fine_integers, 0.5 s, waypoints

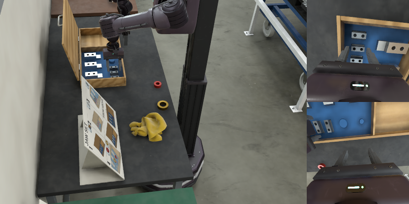R 275 -231 139, 1 1 -100, 8 -100 -1, 63. L 342 -62 59, -1 18 -98, 100 9 0, 54. Base. Camera 299 1536 1348, -9 -71 -70, -100 8 5
27534,-23073,13919,-31330,-1206,-115,6321,34162,-6206,5928,-20303,-22196,-1839,5371,0,0,0

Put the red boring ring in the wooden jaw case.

29937,-19773,12988,-31290,-867,-960,7428,33617,1056,11953,-21955,-20985,-1417,3373,4,1,-1
